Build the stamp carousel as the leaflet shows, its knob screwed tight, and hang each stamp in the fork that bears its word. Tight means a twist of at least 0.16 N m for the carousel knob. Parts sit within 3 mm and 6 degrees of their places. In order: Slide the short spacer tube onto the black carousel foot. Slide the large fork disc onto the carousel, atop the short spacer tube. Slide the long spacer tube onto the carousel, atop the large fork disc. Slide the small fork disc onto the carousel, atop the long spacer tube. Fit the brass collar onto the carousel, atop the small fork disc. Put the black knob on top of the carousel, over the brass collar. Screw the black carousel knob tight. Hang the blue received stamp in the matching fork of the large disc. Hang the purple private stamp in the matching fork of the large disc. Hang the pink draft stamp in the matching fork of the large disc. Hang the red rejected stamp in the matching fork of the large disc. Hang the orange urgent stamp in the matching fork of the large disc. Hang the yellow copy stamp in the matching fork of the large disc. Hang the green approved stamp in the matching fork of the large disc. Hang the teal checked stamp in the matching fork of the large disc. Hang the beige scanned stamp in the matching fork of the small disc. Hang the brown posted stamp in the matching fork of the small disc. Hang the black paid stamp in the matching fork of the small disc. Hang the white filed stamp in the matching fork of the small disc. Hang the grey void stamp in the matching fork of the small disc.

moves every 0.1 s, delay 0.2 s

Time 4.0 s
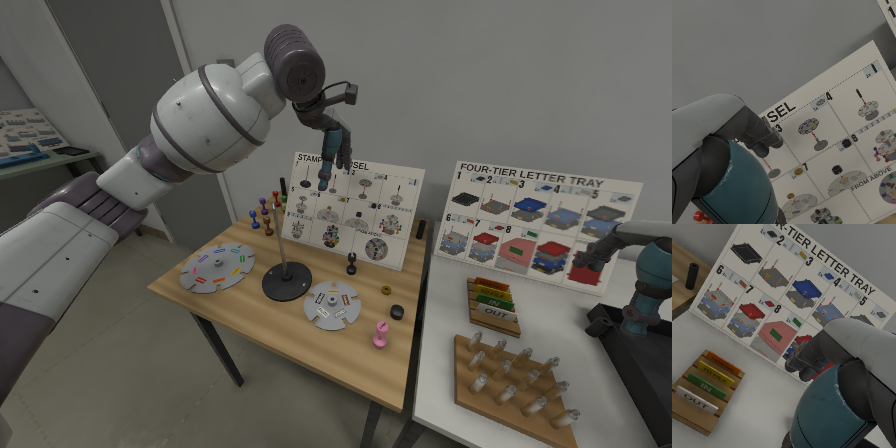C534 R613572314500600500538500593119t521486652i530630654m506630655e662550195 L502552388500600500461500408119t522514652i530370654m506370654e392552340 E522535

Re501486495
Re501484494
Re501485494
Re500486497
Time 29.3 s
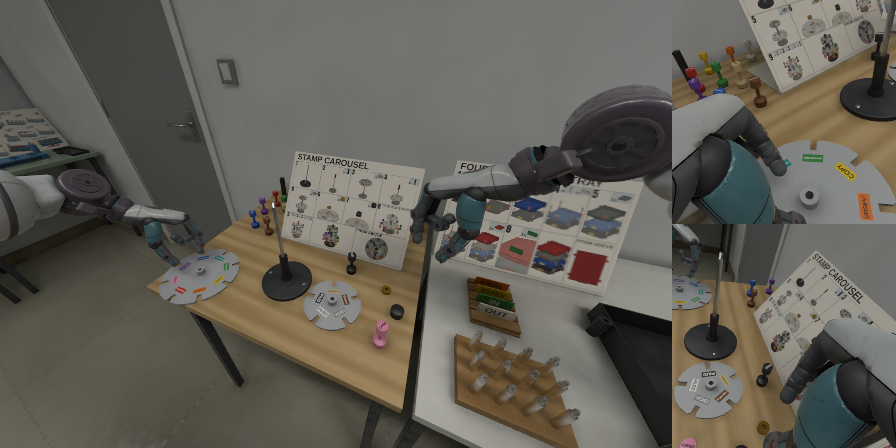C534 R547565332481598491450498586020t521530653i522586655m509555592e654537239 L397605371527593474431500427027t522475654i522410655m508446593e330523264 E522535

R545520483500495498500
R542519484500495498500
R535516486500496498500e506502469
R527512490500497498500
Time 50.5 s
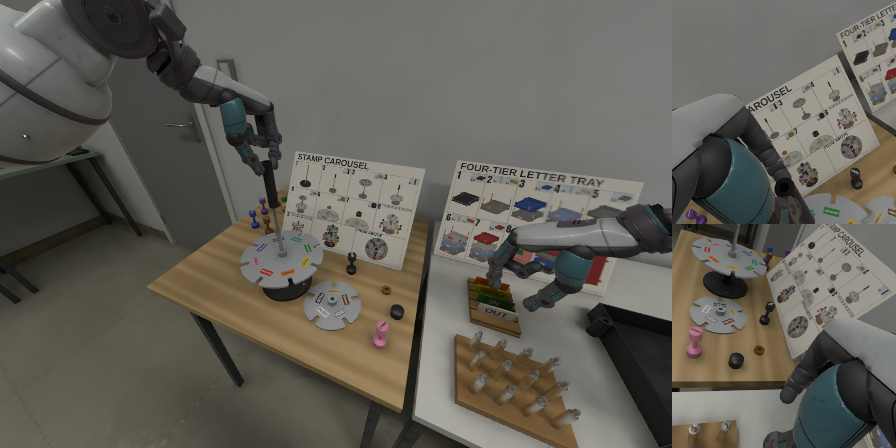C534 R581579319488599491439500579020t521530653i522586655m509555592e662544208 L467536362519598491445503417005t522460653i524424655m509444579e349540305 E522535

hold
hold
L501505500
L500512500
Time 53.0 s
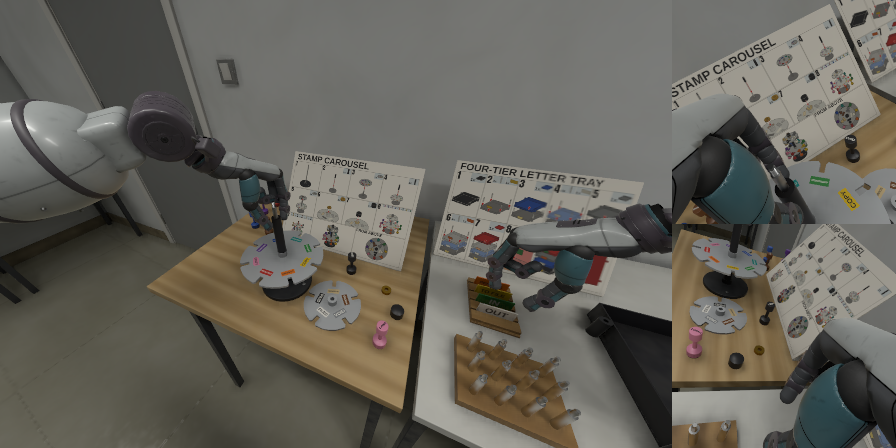C534 R581579319488599491439500579020t521530653i522586655m509555592e662544208 L467568362519598491445503417014t522466653i523418655m509444580e341539293 E522535

Lm500502507
Lm500500506
Lm500498504
R499500500 Lm500500503
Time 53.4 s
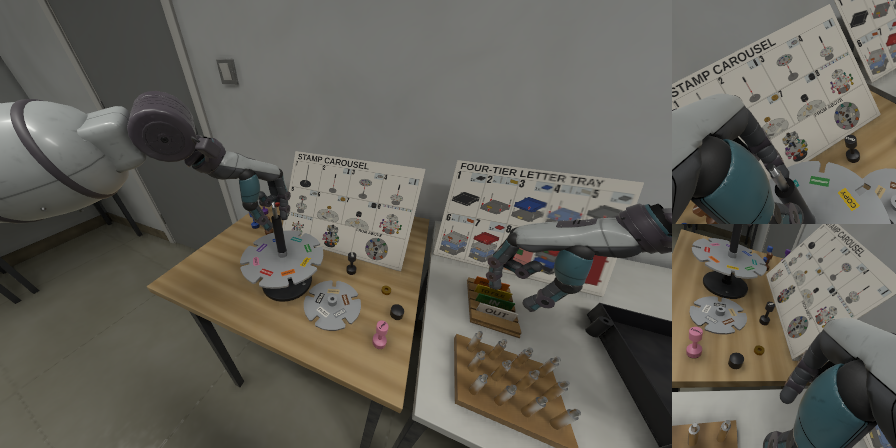C534 R581579319488599491439500579020t521530653i522586655m509555592e662544208 L467568362519598491445503417013t522466653i523418655m509447589e341539293 E522535

R492502502500503500500 L499497500
R484505504501506499500 L497492501
R473507506501510499500 L490486503
R464509508500514498500e497498522 L481484504501501501500
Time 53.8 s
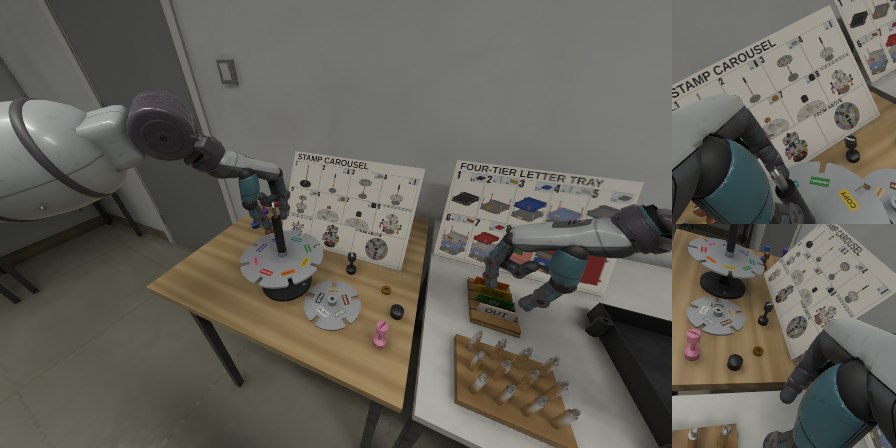C534 R579580320488599491441500581020t521530653i522586655m509555592e662544209 L466567362519598491445503417014t522466653i523418655m509446593e341539293 E522535

R458511510500516498500e494498532 L468488503502503502500
R455512510501517498500e491502538 L458496501502504502500
R454512510501517497500e488505545 L455504495501505502500
R455512510501517497500e484505549 L457508488501505503500e484471452
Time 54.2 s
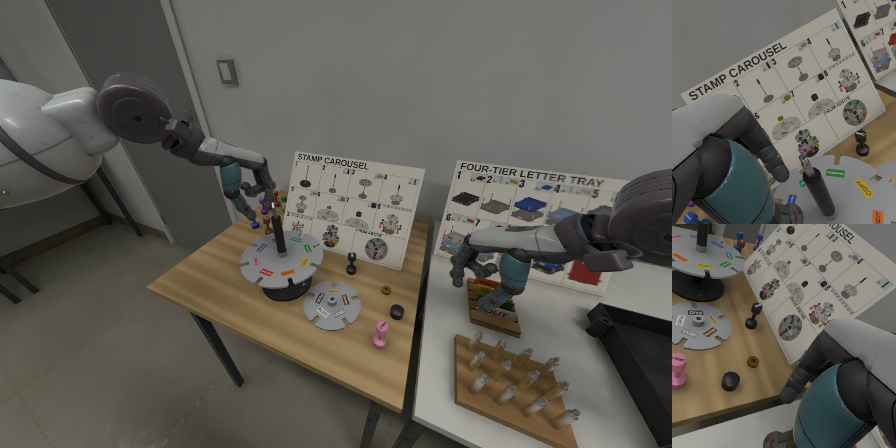C534 R563585323489599493460502592020t521530653i522586655m509555592e660544219 L456562363516598492442503418014t522466653i523418655m509446593e338535287 E522535

R455513510501517497500e480506553 L463514479501505503500e487473450
R456513510501518497500e474507557 L469517471501505503500e489473448
R456512511501518497500e469507560 L473519466501505503500e492475449
R455511512501517497500e463507562 L474517465501505502500
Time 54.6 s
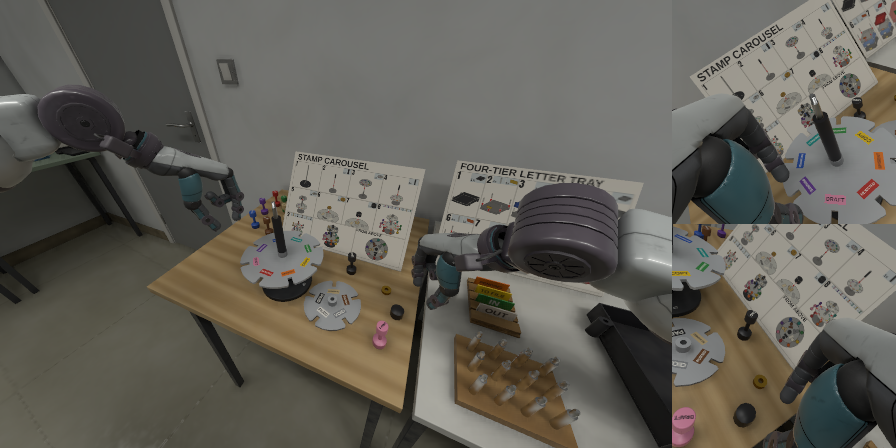C534 R544590328491600496485502599020t521530653i522586655m509555592e653546240 L438567356511599493436502423014t522466653i523418655m509446593e331522266 E522535

R455513512500517497500e455507563 L474517466501505502500
R454514513500518496500e451508562 L473516468501505502500
R454514513501517496500e447508558 L476514473500505502500
R455515512501516496500e444508553 L481511479500504502500
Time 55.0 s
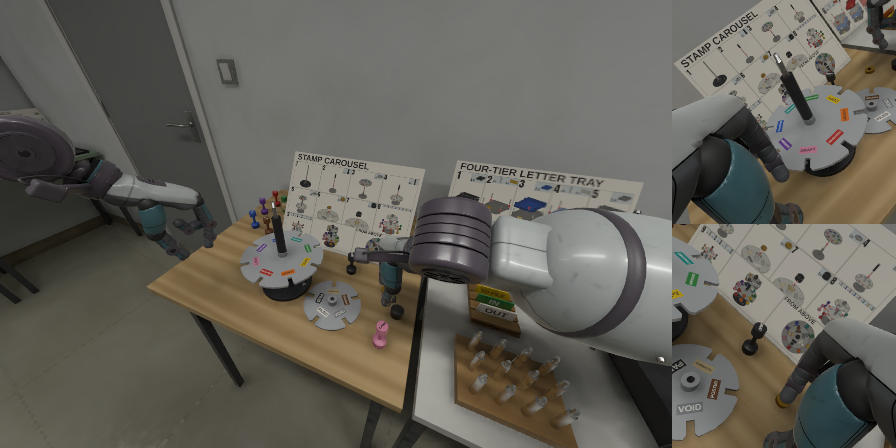C534 R525595333494600499511502599020t521530653i522586655m509555592e638550266 L427575341507600495430501428014t522466653i523418655m509446593e328512244 E522535

R461514511500514497500e448508543 L487508484
R468511509500511497500e457506532 L492505490500501501500
R478508505500508498500e469499522 L497502495
R485506503501505499500e480494514
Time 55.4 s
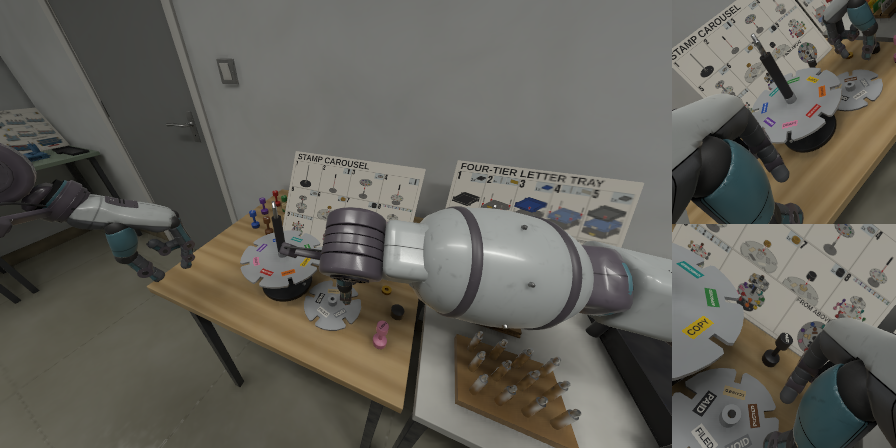C534 R508601338498600500533501594020t521530653i522586655m509555592e616553287 L419579333505600495427500432014t522466653i523418655m509446593e329509229 E522535

Re490495507
R498500500 L500500500
R500500500500500500500
R500500500
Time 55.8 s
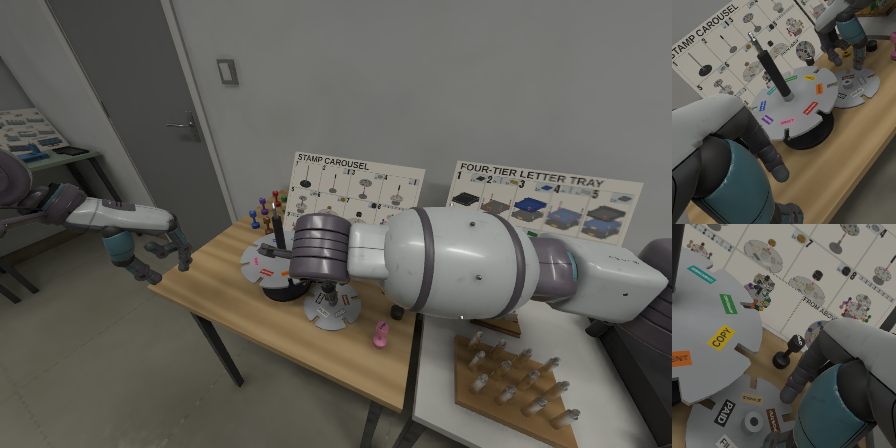C534 R502603340499600501539500592020t521530653i522586655m509555592e606552294 L418580332504600495427500432014t522466653i523418655m509446593e329509228 E522535

R500501500
R498505501
R496510503
R495515504
R495519504e494508502
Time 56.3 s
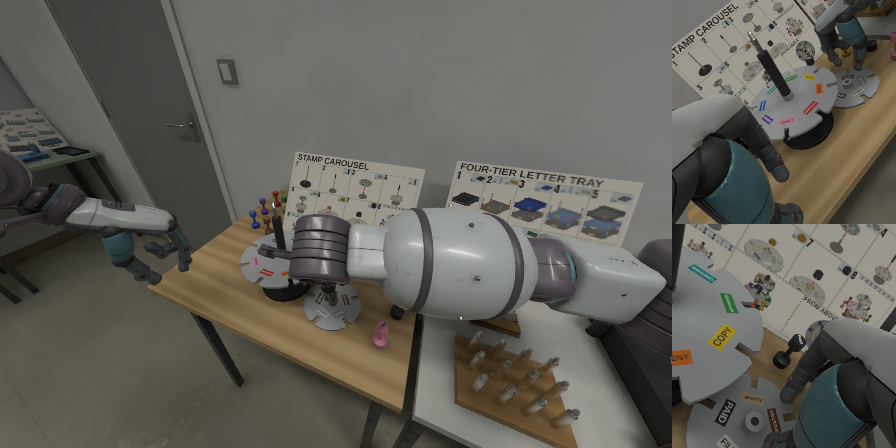C534 R502604340499600501539500592020t521530653i522586655m509555592e606553294 L418580332504600495427500432014t522466653i523418655m509446593e329509228 E522535

R495520503e494507502
R496518502500500500500
R498513501
R499507500
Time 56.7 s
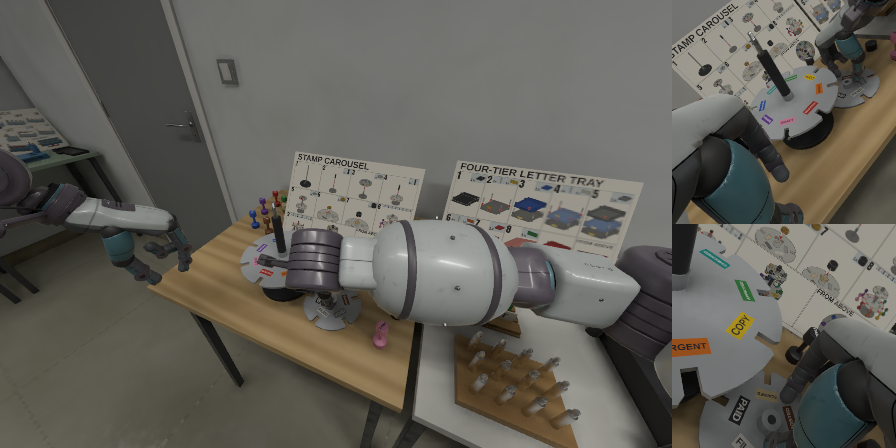C534 R500611341500600500539500592020t521530653i522586655m509555592e603556295 L418580332504600495427500432014t522466653i523418655m509446593e329509228 E522535

hold
hold
Rt500504500i501496500
Rt500507500i501492500
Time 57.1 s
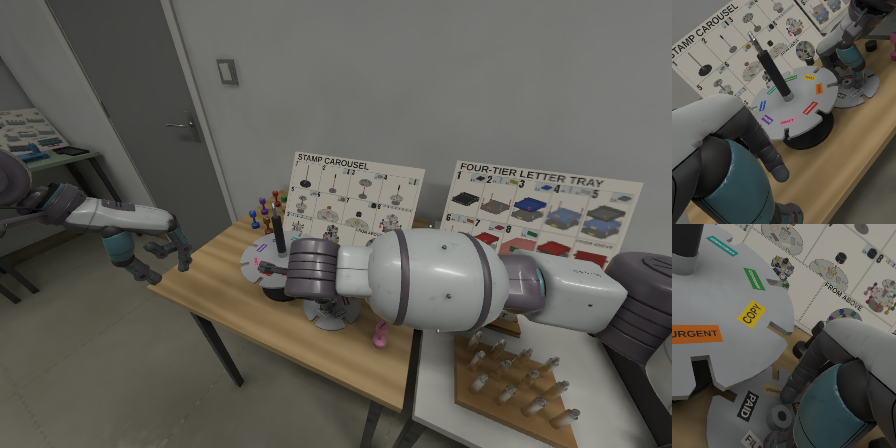C534 R499615342500600501539500592020t521530653i522586655m509555592e602559295 L418579332504600495427500432014t522466653i523418655m509446593e329509228 E522535

Rt500510500i501489500
Rt500504500i501494500
Rt500499500
Rt501509497i502490496m500499499
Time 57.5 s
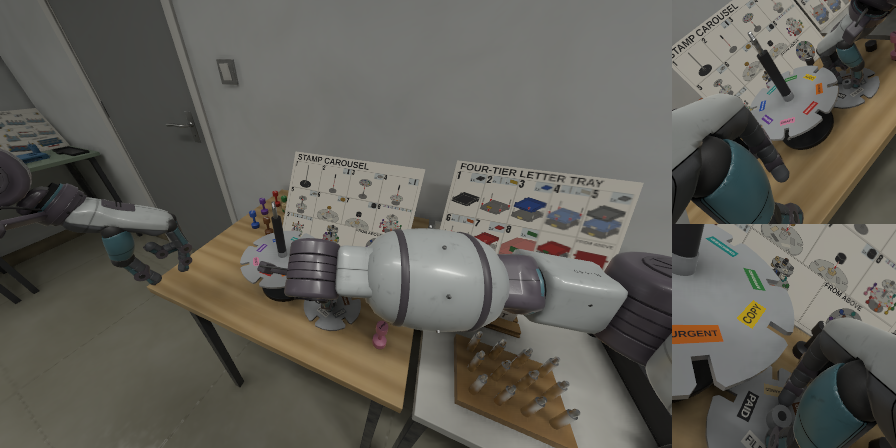C534 R499615342500600501539499592011t522536653i523580655m509555592e602559295 L418580332504600495427500432014t522466653i523418655m509446593e329509228 E522535

Rt502519494i503480493m500499496
Rt502526491i504475490
Ri504476491m500500496
Rt503525492i504476491m500500496
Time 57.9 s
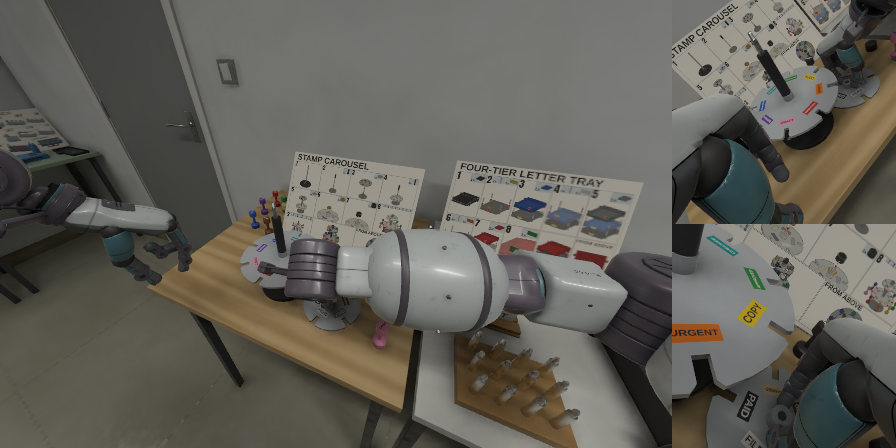C534 R499615341500600501539500592008t522538653i524576654m509554591e602559295 L418580332504600495427500432014t522466653i523418655m509446593e329509228 E522535

Rm500500496
Rt503519494i503482494m500500496
Rt502512497i502488497m500500496
Rt502510497i502490497m500500496
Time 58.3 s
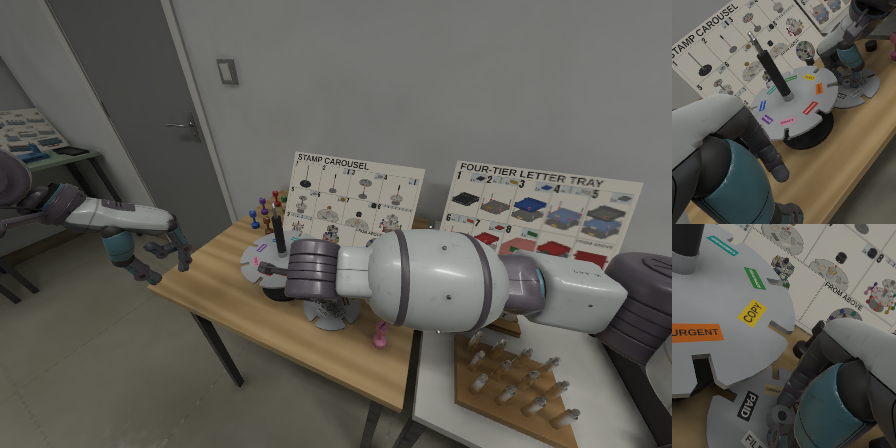C534 R499615341500600501539500592007t521538653i524576654m509554585e602559295 L418579332504600495427500432014t522466653i523418655m509446593e329509228 E522535

Rm500500496
R500498500t502512497i502488497m500501497
R500492500
R500482500500499500500m500501499
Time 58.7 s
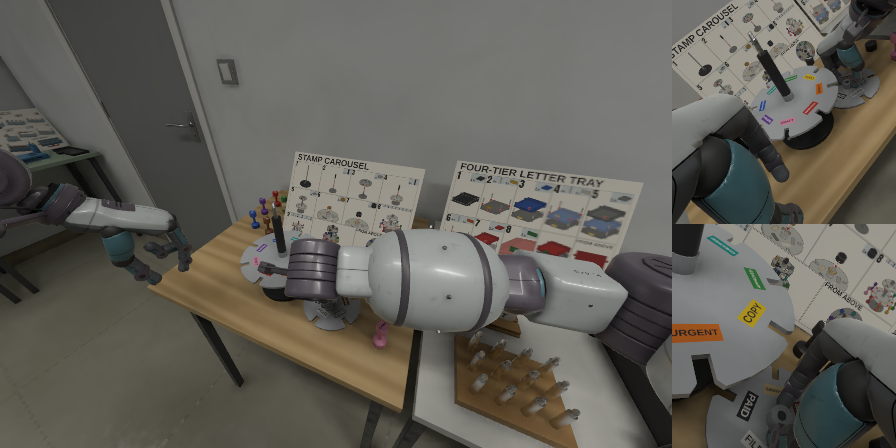C534 R499615341500600501539500592008t522537653i524576654m509554580e602559295 L418579332504600495427500432014t522466653i523418655m509446593e329509228 E522535

R501471500500498500500e504482501
R501461501500497500500t501513496i501486495e504475502
R501452501500496500500t502516495i502484494e505473501
R501449501499495500500t502519494i503481493e507458500
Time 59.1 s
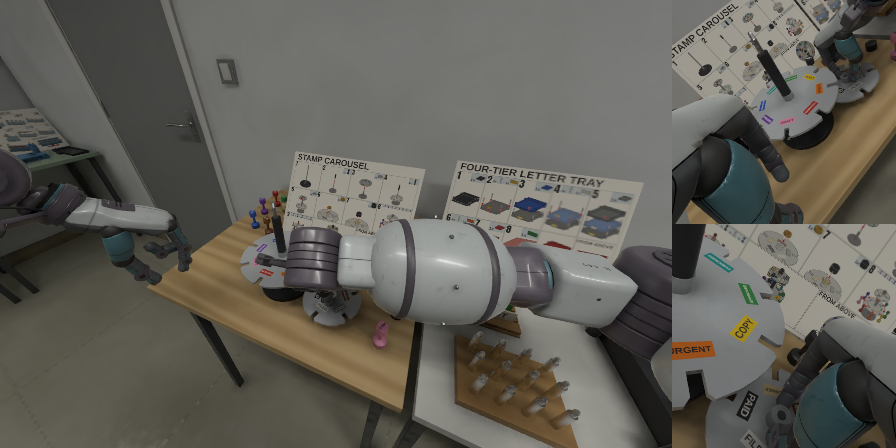C534 R499608341499600501538500593008t522538653i524577655m509555578e603555295 L418580332504600495427500432014t522466653i523418655m509446593e329509228 E522535

R501447501499494500500t502522493i503479493e505446499
R500446501500494500500t503524492i504477492e505454497 L500500500
R500446501500494500500t503525492i504476491e505467496
R500446502500493500500i505475491e505470495
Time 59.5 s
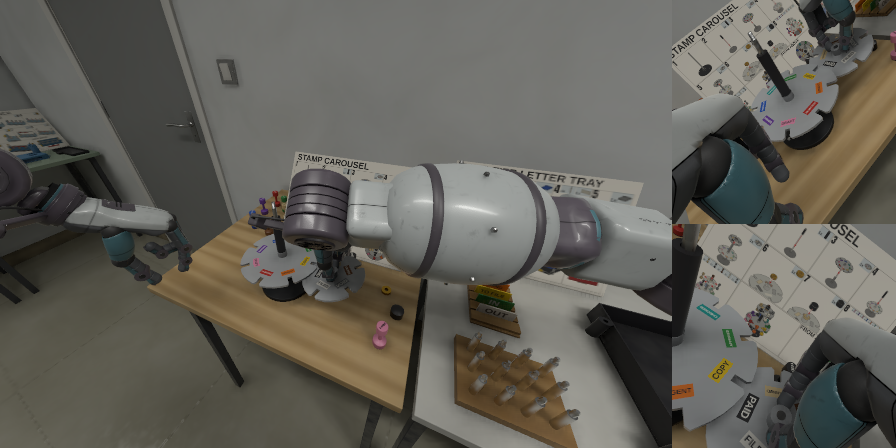C534 R500587342500600500531500595007t522538653i524576654m509556578e605537295 L418580332504600495427500432014t522466653i523418655m509446593e329509228 E522535

R500448502500493500500i504475491e504473495
R499448502500492500500e501472495
R498448502499491500500e501474495
R496447503500490501500i504477491e499477496
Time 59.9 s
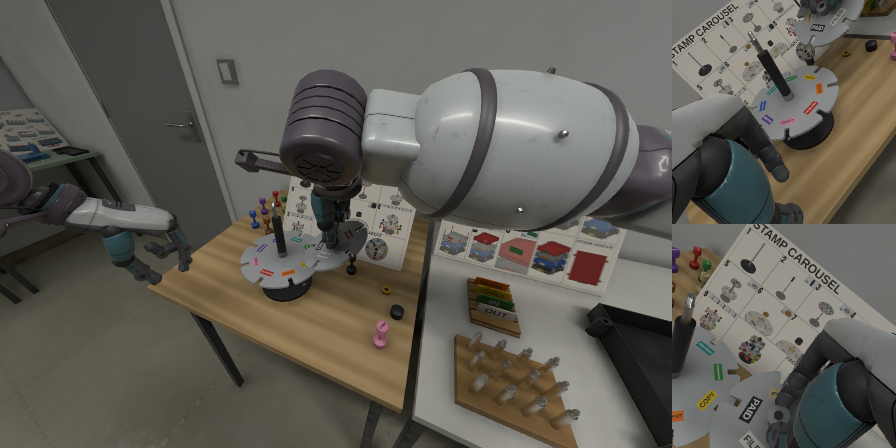C534 R500563342500600501521499598006t522539653i525575655m509556578e607523293 L418580332504600495427500432014t522466653i523418655m509446593e329509228 E522535

R494449505500488501500t502523492e498478496
R490458506500485500500
R486471508500483500500t502522493i504478492
R482489510500483500500
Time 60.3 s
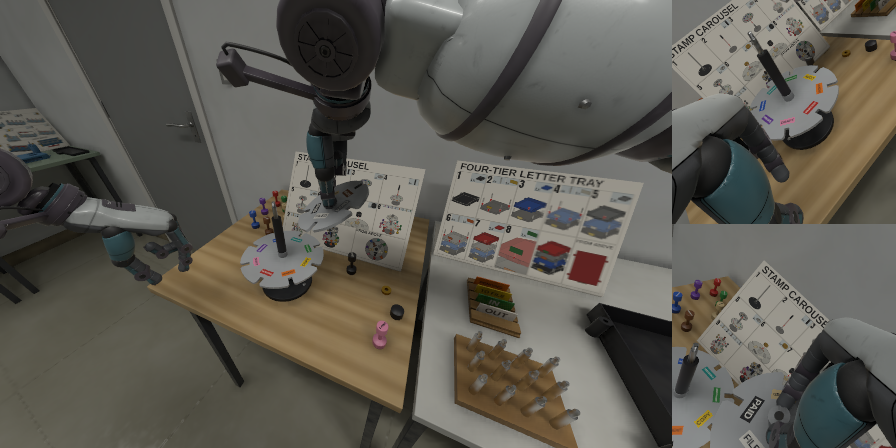C534 R498541344500600500506500600006t522539653i524575655m509556578e607513292 L418580332504600495427500432014t522466653i523418655m509446593e329509228 E522535

R480503512500483501500
R479513511500482501500
R480517511500482501500
R480514511501482501500
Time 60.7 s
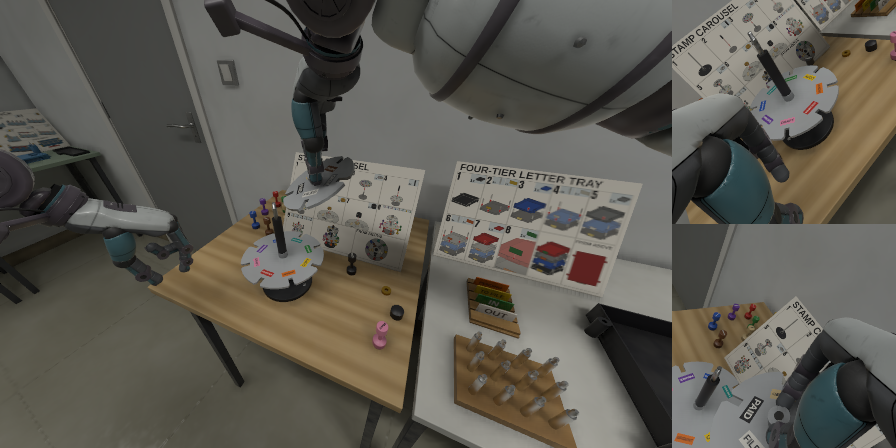C534 R490534348500600500480500598006t522539653i524575655m509556578e604514294 L418580332504600495427500432014t522466653i523418655m509446593e329509228 E522535

R481509510501482501500e492515507
R482504509500482501500e492509506
R484501509500482501500e490511507
R486499509500482501500e489510507
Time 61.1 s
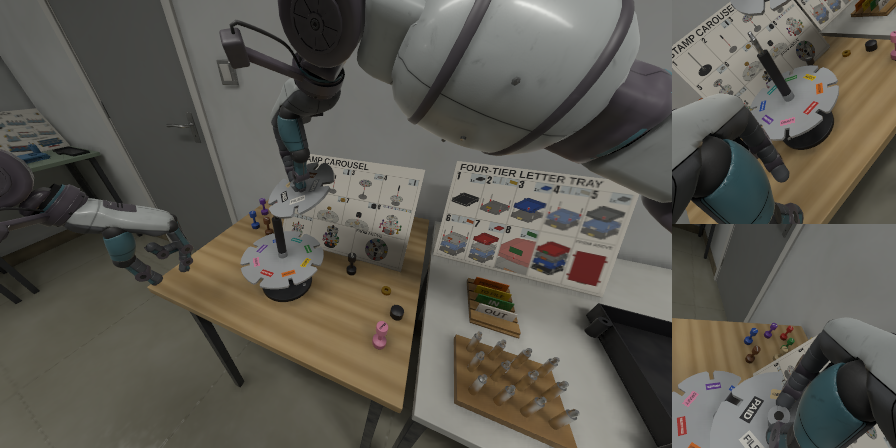C534 R481540352500600500454500589006t522539653i524575655m509556578e600521297 L418580332504600495427500432014t522466653i523418655m509446593e329509228 E522535

R486499509500482500500e488509507
R486501509500483500500
R486505508500483501500
R486508507500483501500
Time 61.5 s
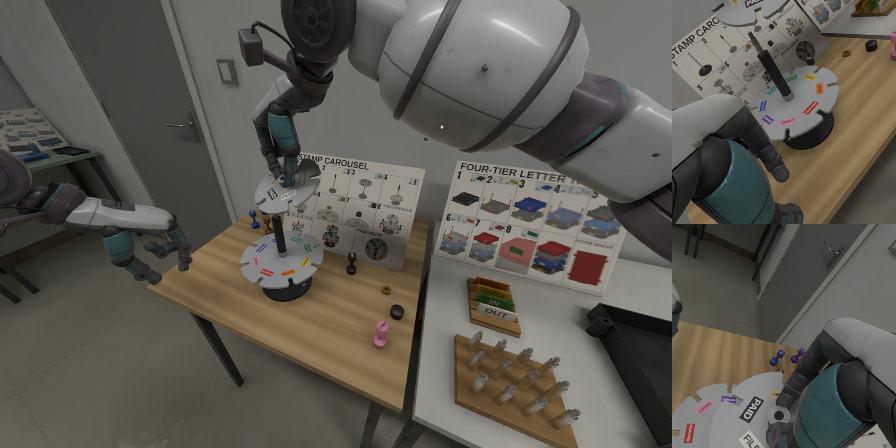C534 R475539356500600499431500572006t522539653i524575655m509556578e594524301 L418579332504600495427500432014t522466653i523418655m509446593e329509228 E522535

R488511507500484500500
R490514506500486500500
R492516504500489501500
R494514503500493501500
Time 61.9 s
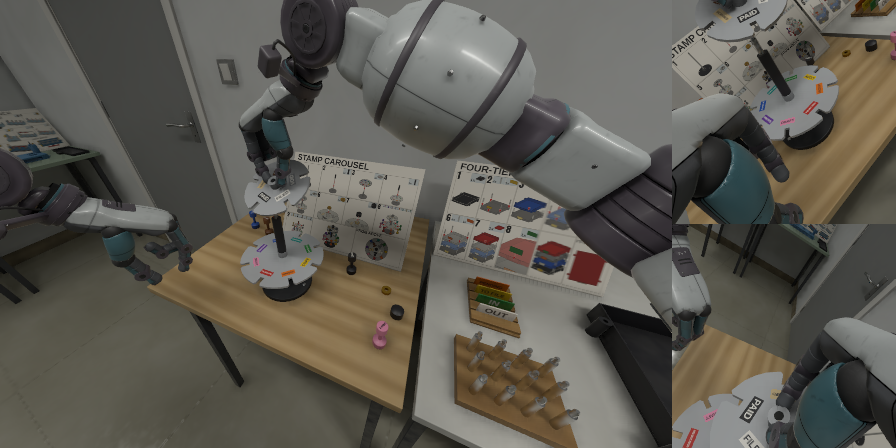C534 R469543359500600499415500552006t522539653i524575655m509556578e588530304 L418580332504600495427500432014t522466653i523418655m509446593e329509228 E522535

R498510502
R500505500
R500502499
hold
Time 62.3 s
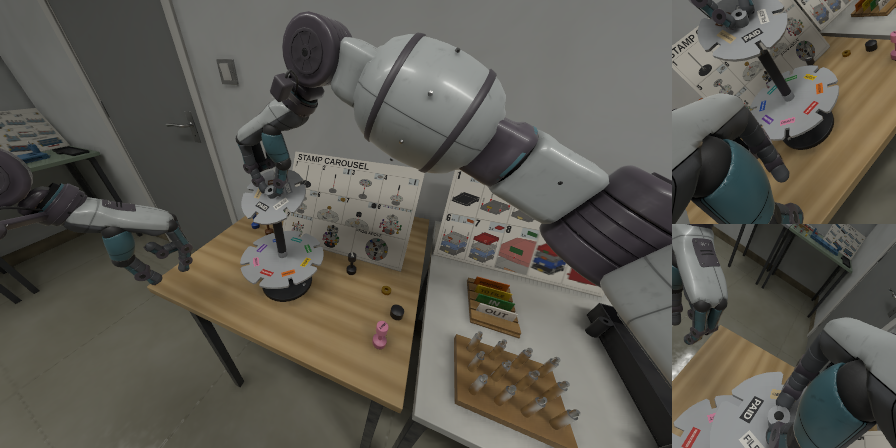C534 R466548361499600499409500542006t522539653i524575655m509556578e585536305 L418580332504600495427500432014t522466653i523418655m509446593e329509228 E522535

hold
R500500501499499500500
R501500501496497501500t503522493i503479492
R501500502493496503500
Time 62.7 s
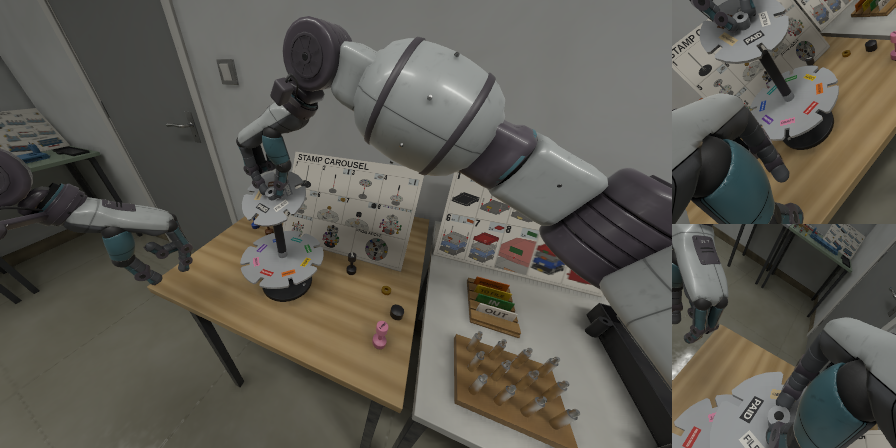C534 R466549361499600499409500543006t522539653i524575655m509556578e586536305 L418580332504600495427500432014t522466653i523418655m509446593e329509228 E522535

R500500503491495504500
R500499503490494503500e489504504
R501499503490494503500
R501500503490494503500
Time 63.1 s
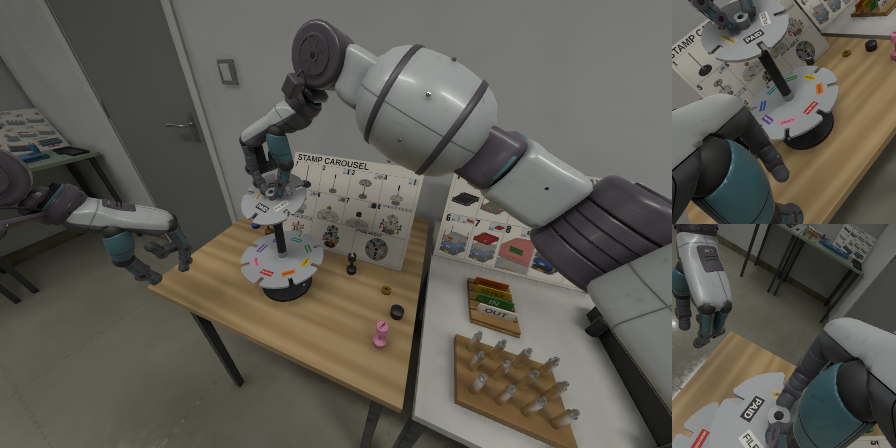C534 R466549361496599490407500537006t523539653i524575655m509556578e583539306 L418580332504600495427500432014t522466653i523418655m509446593e329509228 E522535

R500501502489494503500e490498503
R500500502489494503500e492489503
R500499503490494502500e490488503
R500500503490494502500e489488503
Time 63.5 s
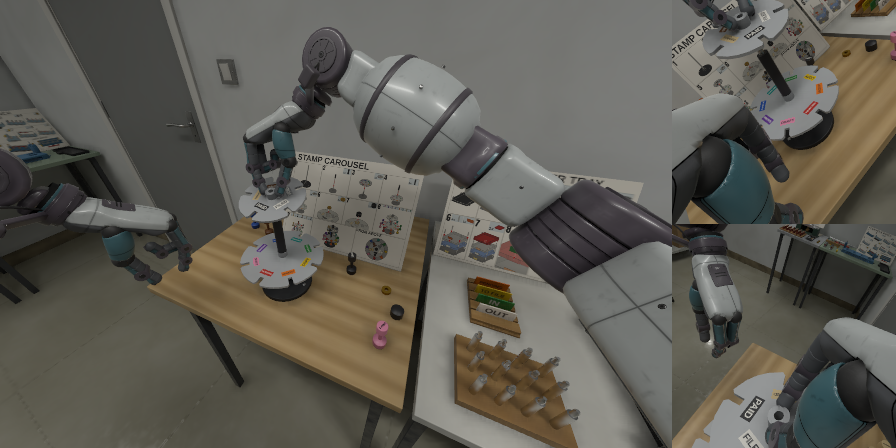C534 R466549361493596474404501528006t523539653i524575655m509556578e578540308 L418579332504600495427500432014t522466653i523418655m509446593e329509228 E522535

R500500503490495502500e489486503
R501500502492496501500e491490502
R500500501495497501500e494493501
hold
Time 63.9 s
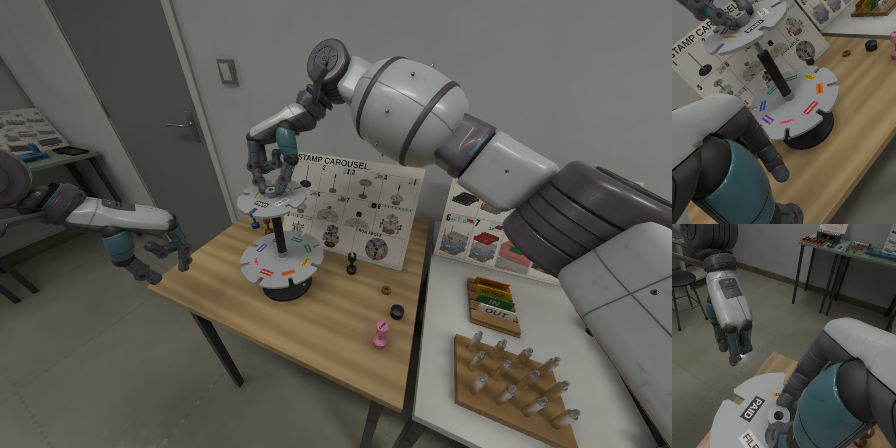C534 R466549362493591459402501519006t523539653i524575655m509556578e574535309 L418580332504600495427500432014t522466653i523418655m509446593e329509228 E522535

R500500500499500500500
hold
hold
hold
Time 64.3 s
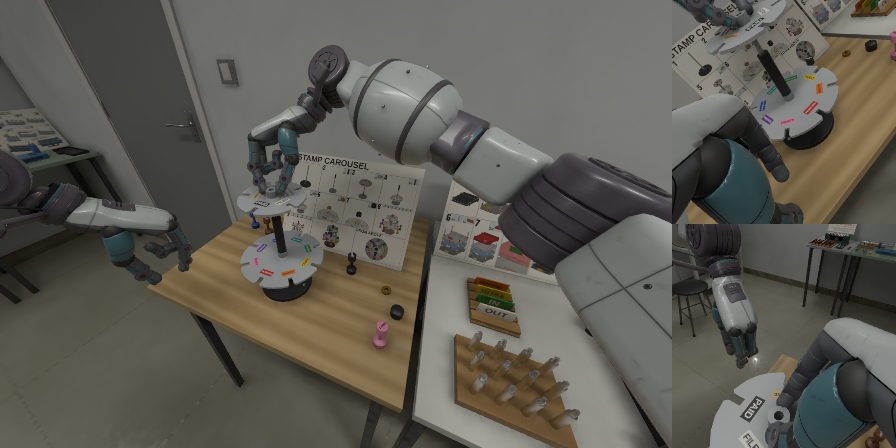C534 R466549362493589454401501517006t523539653i524575655m509556578e572533309 L418580332504600495427500432014t522466653i523418655m509446593e329509228 E522535

R500501500498499500500e498498500
R500503501496499501500e495497502
R499505501497499501500e497496501
R500505500e501495500
R500504500e504494498
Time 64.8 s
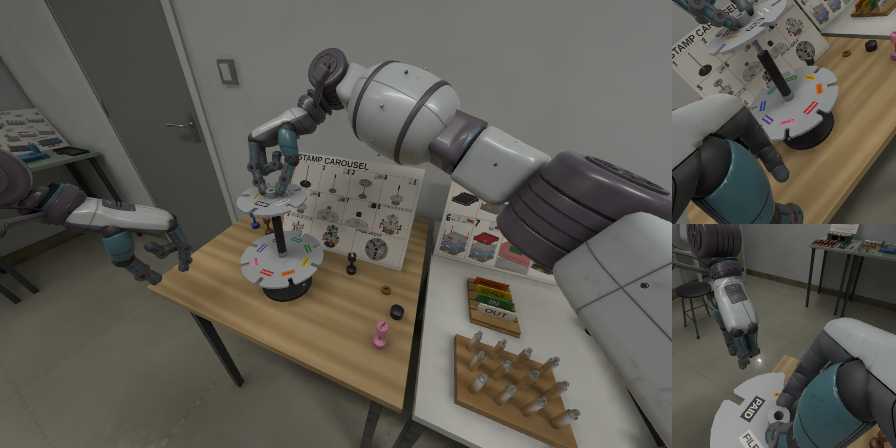C534 R466549362493587452401501516006t523539653i524575655m509556578e571532310 L418580332504600495427500432014t522466653i523418655m509446593e329509228 E522535

R501505500e502494500
R500505500t501523492e501494500
R500505500e503494499
R500505500e503494499
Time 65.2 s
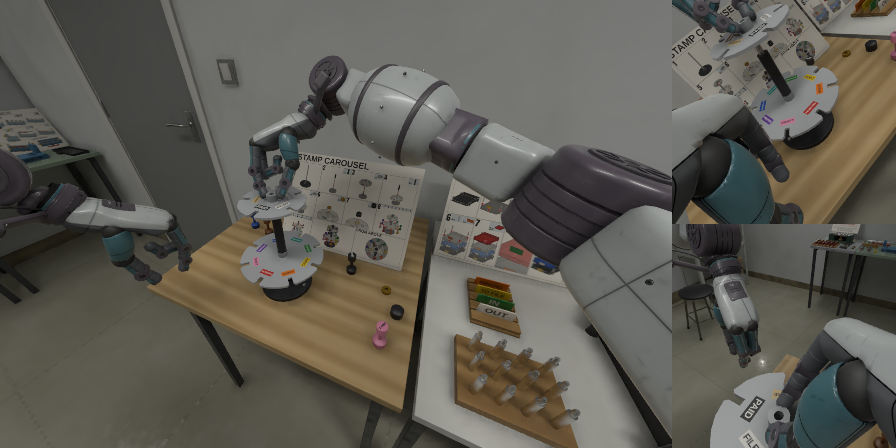C534 R466552362493587451401501515006t523539653i524575655m509556578e572530309 L418580332504600495427500432014t522466653i523418655m509446593e329509228 E522535

R500504500e502494499
R500504500e500493500
R500505500e503495498
hold
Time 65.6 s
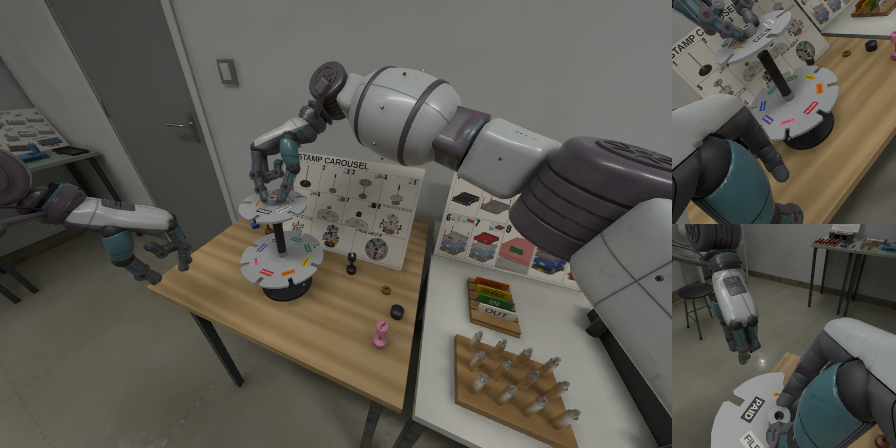C534 R466554362493587451401501515006t522539653i524575655m509556578e573528309 L418579332504600495427500432014t522466653i523418655m509446593e329509228 E522535

hold
R500499500
hold
R500500500
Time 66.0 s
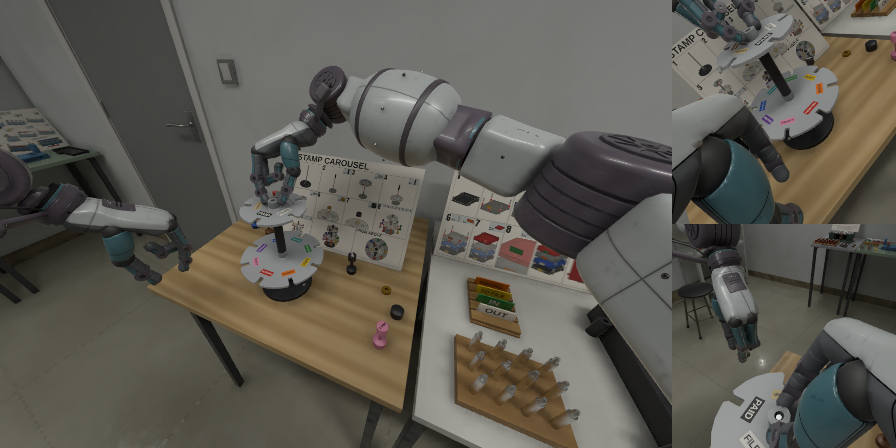C534 R466555362493587451401501515006t522539653i524575655m509556578e574526308 L418580332504600495427500432014t522466653i523418655m509446593e329509228 E522535

R500504500
R500509500
R500513500
R500514500
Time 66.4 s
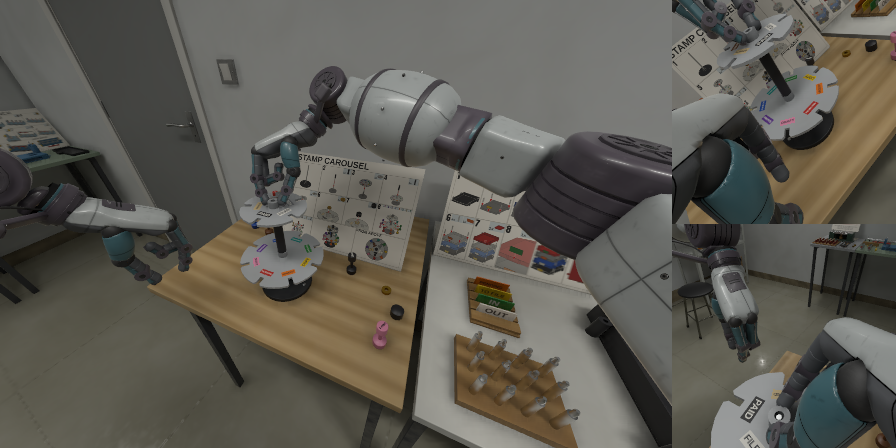C534 R466556362493587451401501515006t522539653i524575655m509556578e574527309 L418580332504600495427500432014t522466653i523418655m509446593e329509228 E522535

R500510500
R500504500t502517495i503483494
R500501500t501506499i501494499
Rt500499500i500501500
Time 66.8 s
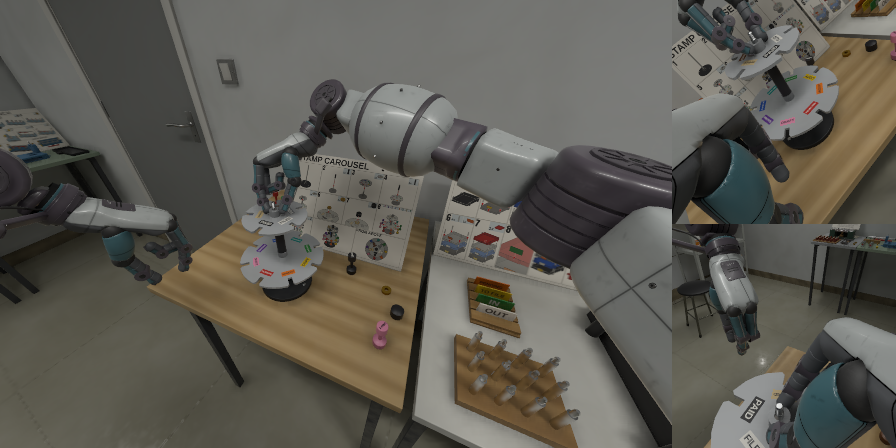C534 R466561362493587451401501515006t522539653i524575655m509556578e574530309 L418580332504600495427500432014t522466653i523418655m509446593e329509228 E522535

hold
hold
Rt500499500i500500499
Rt500497500i500502500
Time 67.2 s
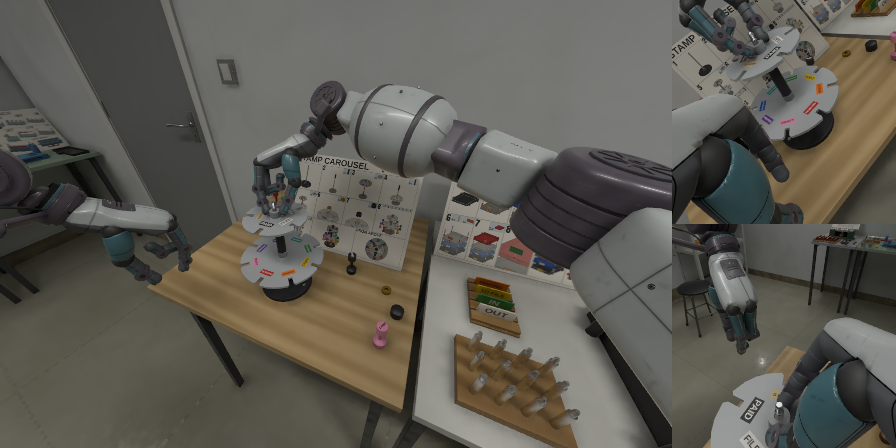C534 R466562362493587451401501515010t522537653i524578655m509556578e574530309 L418580332504600495427500432014t522466653i523418655m509446593e329509228 E522535

Rt500495500i499506500m500499503
Rm500499507
Rt499498500m500501509
Rm500500508
Rt500501500m499501505
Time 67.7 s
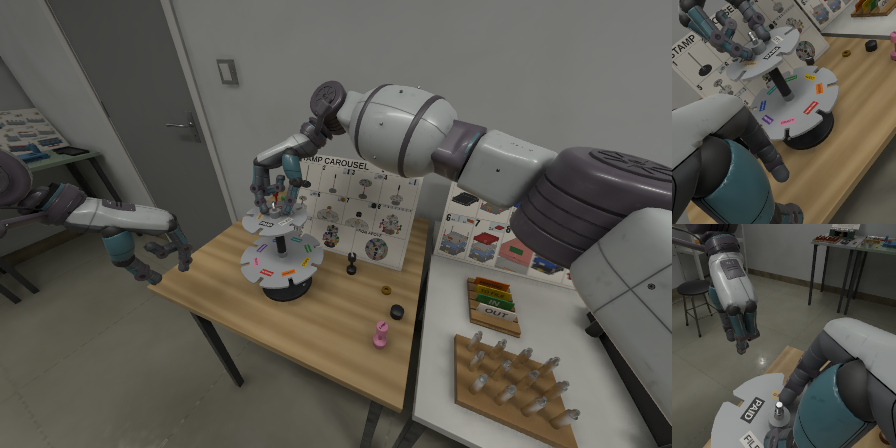C534 R466562362493587451401501515017t522532653i523583655m509554583e574530309 L418580332504600495427500432014t522466653i523418655m509446593e329509228 E522535

hold
Rm500500503
Rm500500502
R500499501m500500502
R501496502m500499502
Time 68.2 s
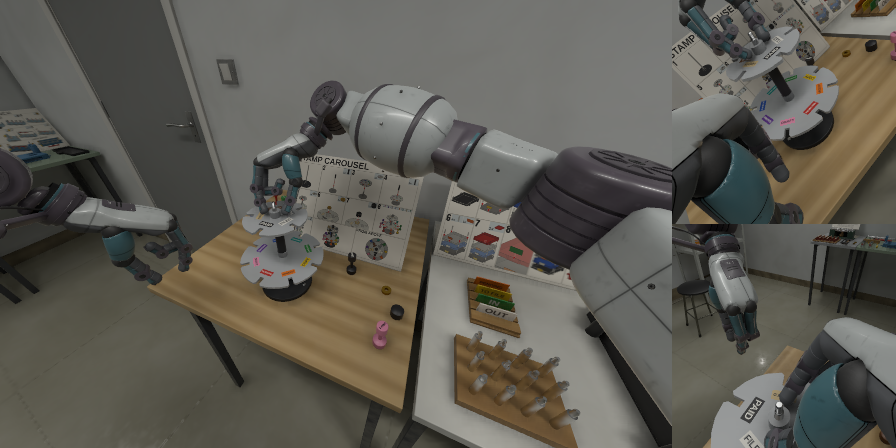C534 R466562362493587451401501515016t522533653i523584655m509555591e574530309 L418580332504600495427500432014t522466653i523418655m509446593e329509228 E522535

R501491504e496491501
R501482507
R501475509
R500478506
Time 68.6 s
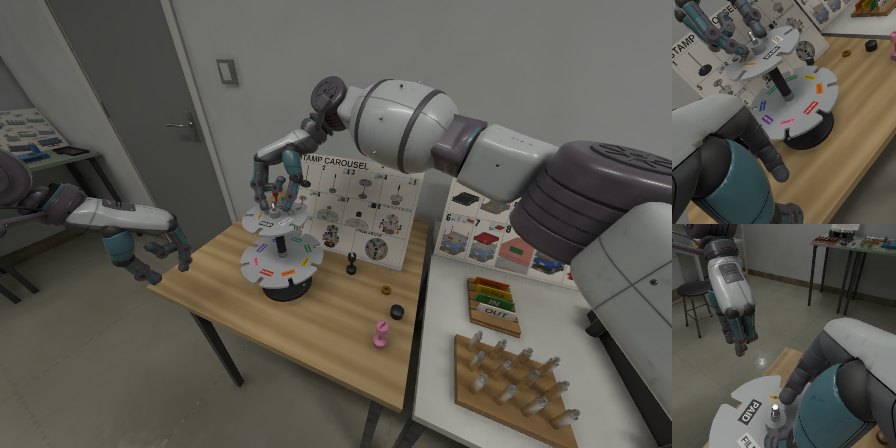C534 R467559364493587451401501515016t522533653i523584655m509554593e573529309 L418579332504600495427500432014t522466653i523418655m509446593e329509228 E522535

R500484502
R500492501
hold
R500500500
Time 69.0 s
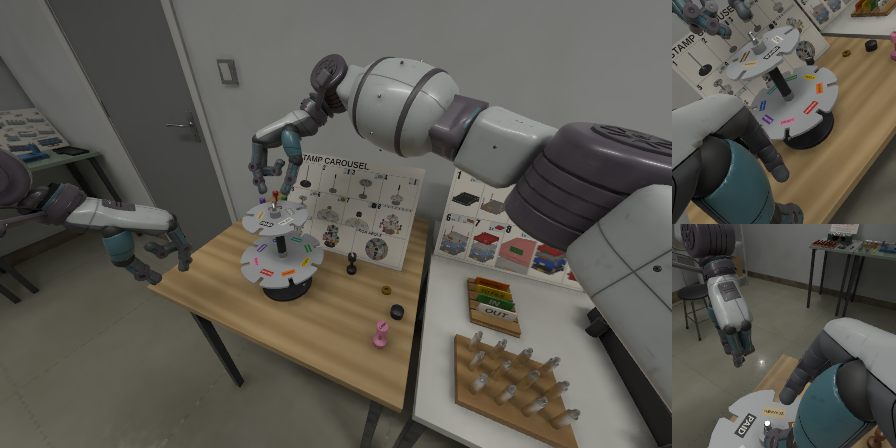C534 R467550366493587451401501515016t522533653i523584655m509554593e570524309 L418580332504600495427500432014t522466653i523418655m509446593e329509228 E522535

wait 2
Rt499495501i499506501
Rt499481503i499518502
Rt500468502i499534501
Rt501465499i500534498
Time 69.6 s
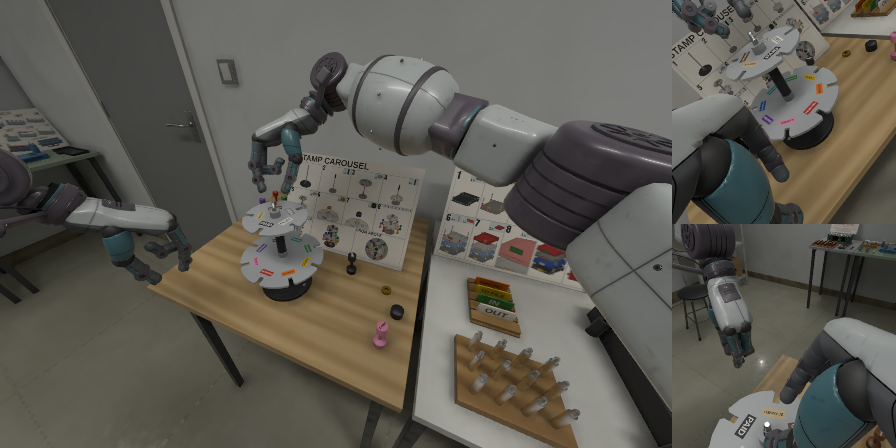C534 R467550366493587451401501515021t521530654i522588656m509554593e570524309 L418579332504600495427500432014t522466653i523418655m509446593e329509228 E522535

Rt501473496i500525495
Rt500484497i500512497
hold
hold
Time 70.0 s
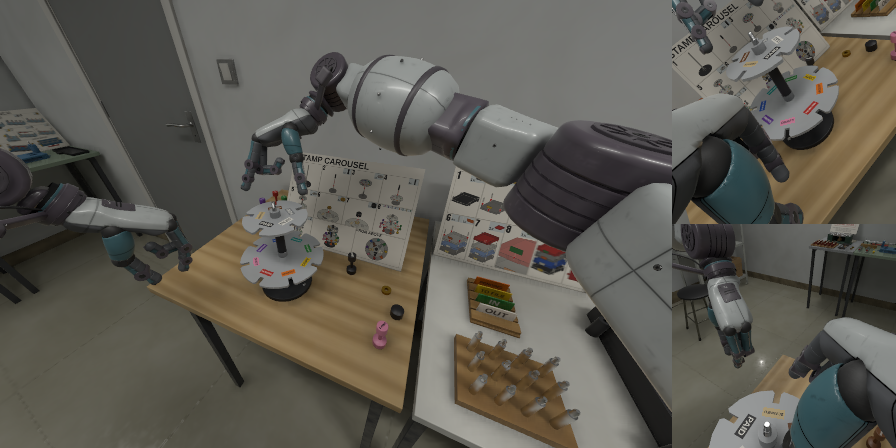C534 R467550366493587451401501515079t522491653i522625654m509554593e570524309 L418579332504600495427500432014t522466653i523418655m509446593e329509228 E522535

R508502503501501500500t500502501i500499501
R518504507502503500500t500506502i500495502e516498496
R530508511502505500500t500509501i500492502e524498493
R537511512503506499500t500511501i500490501e529504492
